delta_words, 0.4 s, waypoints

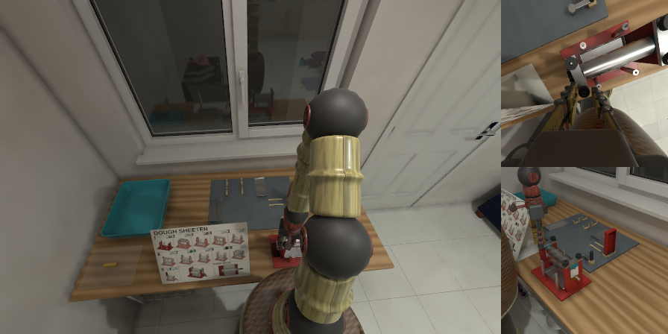R 162 913 357, 0 100 -1, 97 0 -25, 31. Base. Camera 1095, 0 74 67, 100 0 0

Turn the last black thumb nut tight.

R right 0 tipaway 0 close 31 B500500500
